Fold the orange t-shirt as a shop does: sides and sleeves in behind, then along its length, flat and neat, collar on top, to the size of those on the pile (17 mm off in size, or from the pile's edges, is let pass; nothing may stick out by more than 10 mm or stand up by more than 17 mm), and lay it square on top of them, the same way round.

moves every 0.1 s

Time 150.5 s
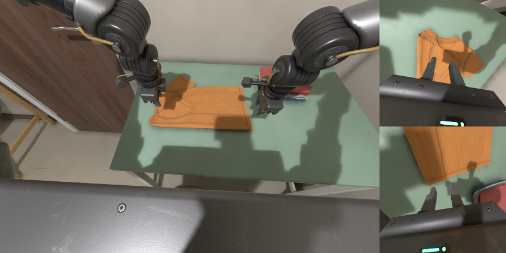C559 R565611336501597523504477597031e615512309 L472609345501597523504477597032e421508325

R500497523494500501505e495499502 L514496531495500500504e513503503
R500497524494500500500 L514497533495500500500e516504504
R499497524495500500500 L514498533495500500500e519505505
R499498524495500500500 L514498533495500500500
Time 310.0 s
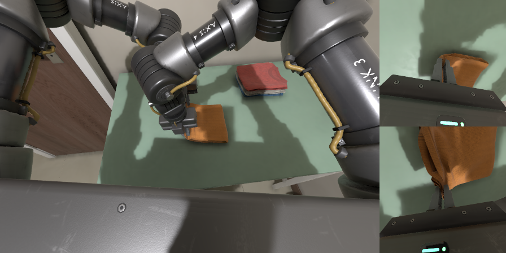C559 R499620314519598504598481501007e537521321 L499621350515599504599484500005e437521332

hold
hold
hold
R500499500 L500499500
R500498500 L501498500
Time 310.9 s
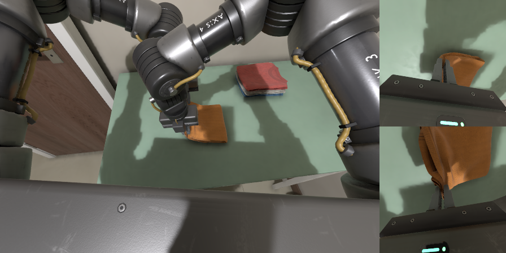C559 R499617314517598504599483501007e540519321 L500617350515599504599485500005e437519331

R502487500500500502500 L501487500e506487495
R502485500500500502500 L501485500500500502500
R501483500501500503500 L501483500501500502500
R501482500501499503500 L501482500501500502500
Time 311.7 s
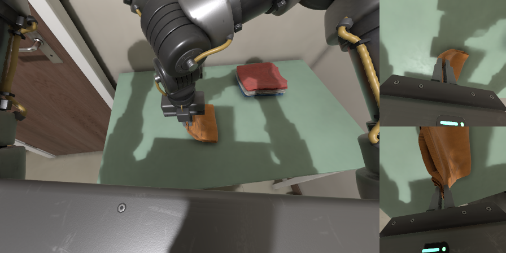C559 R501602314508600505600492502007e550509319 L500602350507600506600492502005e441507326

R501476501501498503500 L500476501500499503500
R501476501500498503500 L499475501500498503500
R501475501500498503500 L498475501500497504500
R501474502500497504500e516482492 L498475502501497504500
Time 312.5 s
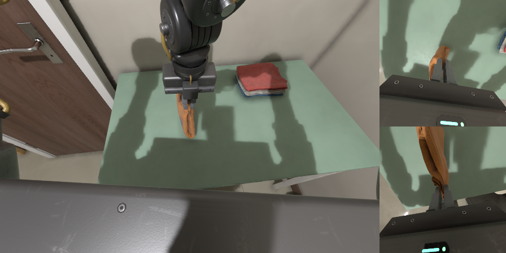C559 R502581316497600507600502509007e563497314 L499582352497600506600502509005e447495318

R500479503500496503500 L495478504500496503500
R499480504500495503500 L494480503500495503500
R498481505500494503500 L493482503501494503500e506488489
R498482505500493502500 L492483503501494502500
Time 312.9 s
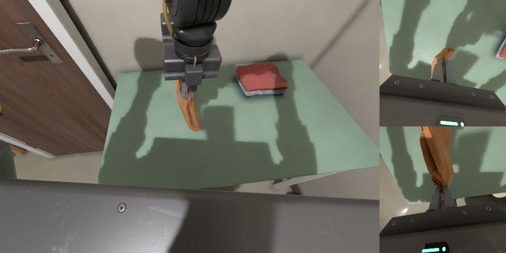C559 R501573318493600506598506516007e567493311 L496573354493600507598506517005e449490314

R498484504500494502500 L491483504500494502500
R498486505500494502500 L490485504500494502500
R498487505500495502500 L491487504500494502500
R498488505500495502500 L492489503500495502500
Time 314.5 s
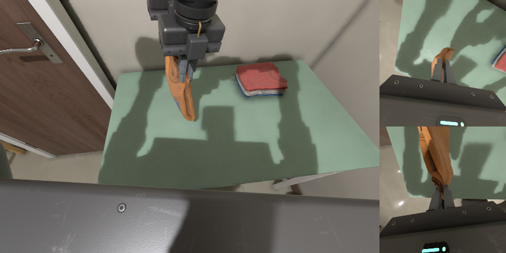C559 R500563322488599505595510530007e570489308 L488563357488599505595510530005e451485309

hold
hold
hold
hold
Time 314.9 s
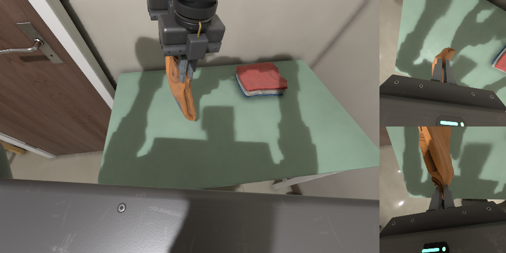C559 R500563322488599505595510530007e570489308 L488563357488599505595510530005e451485309

hold
hold
hold
hold
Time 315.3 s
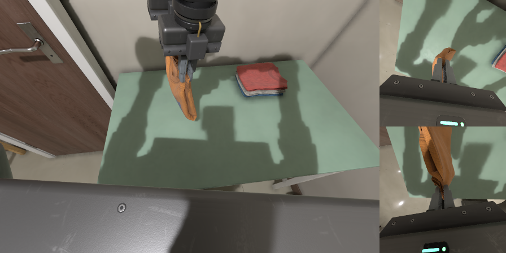C559 R500563322488599505595510530007e570489308 L488563357488599505595510530005e451485309

hold
hold
B500500494
B500500481
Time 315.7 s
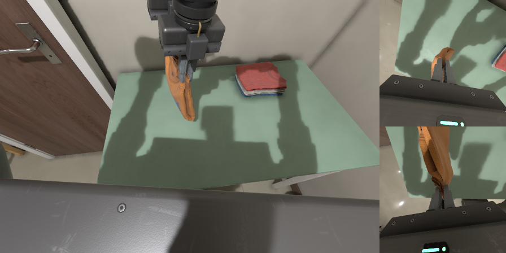C559 R500563322488599505595510530007e570489309 L488563357488599505595510530005e451485309

B500500471
B500500473
B500500486
hold
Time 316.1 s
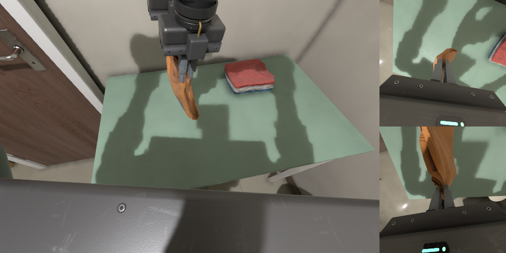C559 R499563322487599505595511530007e569489308 L488563357487599505595511530005e450485309

B500500500
B500500497
B500500495
B500500493
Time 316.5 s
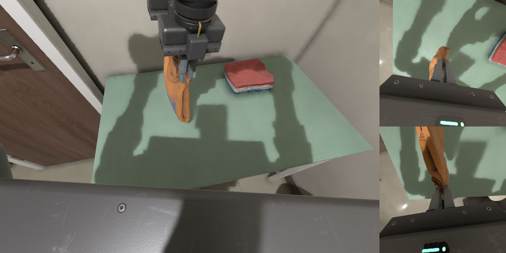C559 R500563322488599505595510530007e570489308 L488563357488599505595510530005e451485309

B500500491
B500500490
B500500489
B500500488
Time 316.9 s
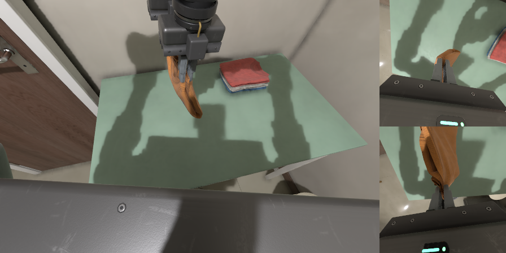C559 R500563322488599505595510530007e570489308 L488563357488599505595510530005e451485309

B500500487
B500500486
B500500485
B500500484
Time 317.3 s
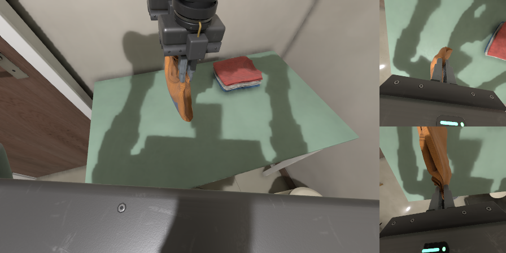C559 R500563322488599505595510530007e570489308 L488563357487599505595510530005e451485309

B500500483
B500500483
B500500483
B500500483
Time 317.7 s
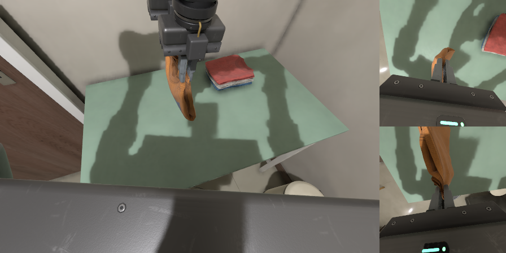C559 R500563322488599505595510530007e569489309 L488563357487599505595510530005e450485309

B500500483
B500500482
B500500482
B500500483
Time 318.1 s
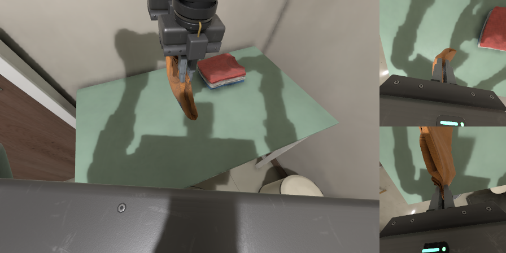C559 R500563322488599505595510530007e569489309 L488563357487599505595510530005e450485309

B500500484
B500500484
B500500484
B500500485
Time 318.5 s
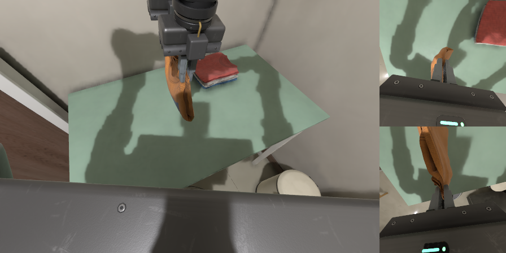C559 R500563322488599505595510530007e570489309 L488563357487599505595510530005e451485309

B500500486
B500500487
B500500489
B500500490
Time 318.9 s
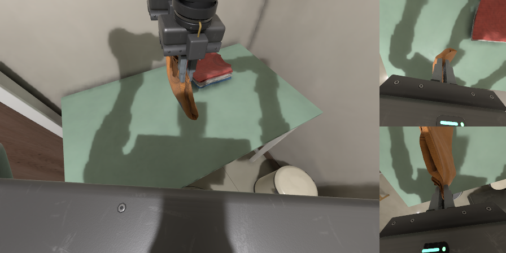C559 R500563322488599505595510530007e570489308 L488563357487599505595510530005e451485309

B500500491
B500500492
B500500494
B500500495
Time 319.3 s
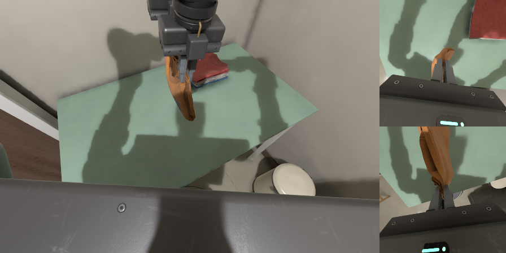C559 R500563322488599505595510530007e570489308 L488563357487599505595510530005e451485309

hold
B500500498
hold
hold
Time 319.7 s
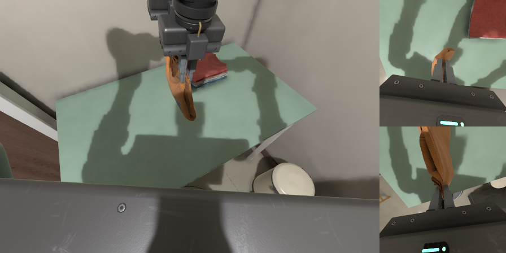C559 R500563322488599505595510530007e570489308 L488563357487599505595510530005e451485309

hold
hold
hold
hold
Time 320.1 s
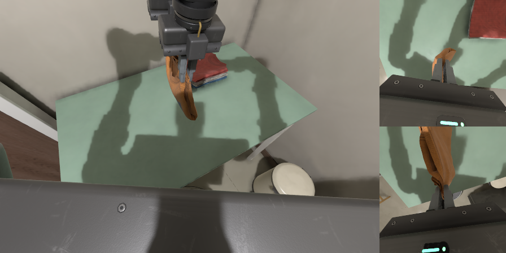C559 R500563322488599505595510530007e570489308 L488563357487599505595510530005e451485309

hold
hold
hold
hold
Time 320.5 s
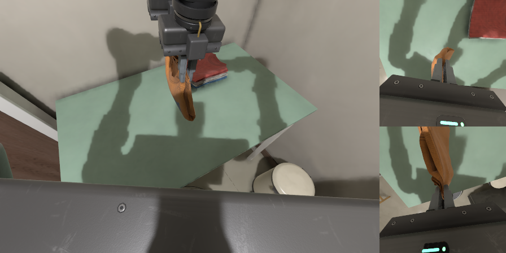C559 R500563322488599505595510530007e570489308 L488563357487599505595510530005e451485309

hold
hold
hold
hold
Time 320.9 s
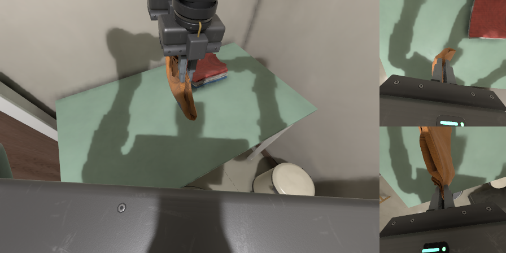C559 R500563322488599505595510530007e570489308 L488563357487599505595510530005e451485309

hold
hold
hold
hold
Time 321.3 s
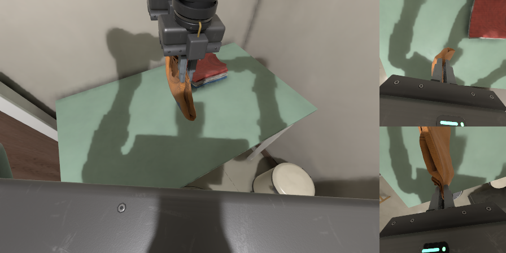C559 R500563322488599505595510530007e570489308 L488563357487599505595510530005e451485309

hold
hold
hold
B497500496
B489500486
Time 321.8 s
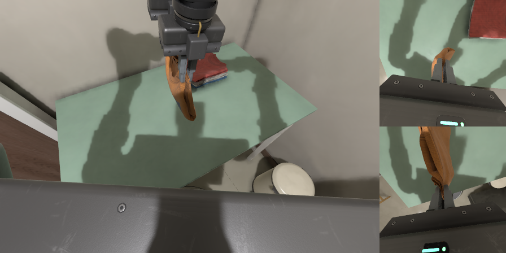C559 R500563322488599505595510530007e570489308 L488563357488599505595510530005e451485309

B478501470
R502498496 L502498496 B467501455
L504497495 B457502444
B450503436
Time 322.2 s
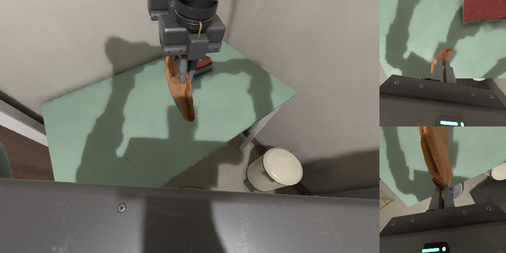C559 R500563322488599505595511530007e570489308 L489563356488599505595510530005e451485309

R500499498 B446503430
L499499499 B446503431
R499500500 B448503432
B454503438
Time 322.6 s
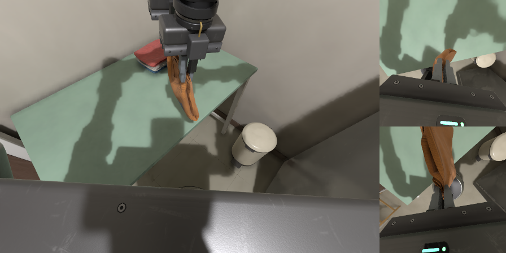C559 R500563322487599505595511530007e570489308 L489563357487599505595510530005e451485309

B461502449
B470502463
R497501502 B481501477
L497501502
